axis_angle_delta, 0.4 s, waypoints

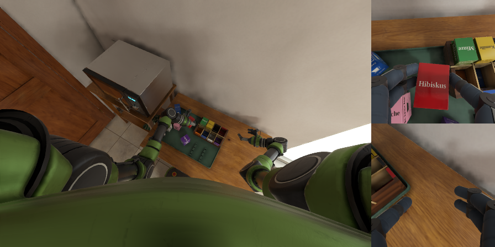R 455 -402 104, 66 30 -69, 42 -91 0, 66, tips 0 -42 145, 12 41 146, -12 41 146. L 515 4 140, 48 -35 -81, -59 -81 0, 42, tips 0 30 145, 12 -29 146, -12 -29 146. Base. Head 5 66. Camera 92 4 1017, 40 4 -91, 9 -100 0

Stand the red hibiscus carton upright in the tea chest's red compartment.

right position: 0.0 0.0 0.0; gripper: 6.7; thumb: 0.0 0.0 0.0; index: 0.0 0.0 0.0; middle: 0.0 0.0 0.0
left position: -1.6 -9.2 3.9; rotation: 0.09 0.06 0.99 3.5; gripper: 2.7; thumb: 0.0 -0.5 -0.1; index: 0.0 0.4 -0.1; middle: 0.0 0.4 -0.1
base: 0.0 0.0 0.0
